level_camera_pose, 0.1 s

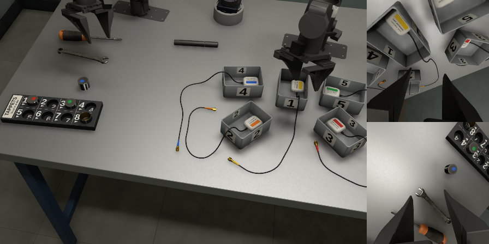R -248 746 915, 1 94 -35, -71 -24 -66, 62. L 314 744 730, -16 92 -36, 58 -21 -79, 63. Camera 851, -1 78 63, 100 1 0
R438686479501594465429476434062 L579686432484592464558479421063

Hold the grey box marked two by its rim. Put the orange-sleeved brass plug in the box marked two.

R444688476504593464444472422050 L575686431484593466561483423053
